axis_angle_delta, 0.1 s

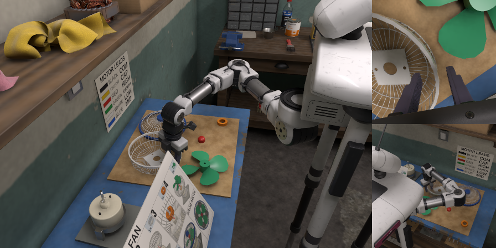R 654 67 79, 8 -3 -100, -92 39 -9, 39. Base. Camera 284 803 850, 31 -74 -59, -93 -36 -3

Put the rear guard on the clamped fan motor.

position: -0.2 -0.1 -1.8; rotation: -0.44 0.89 -0.15 0.1; gripper: 2.7
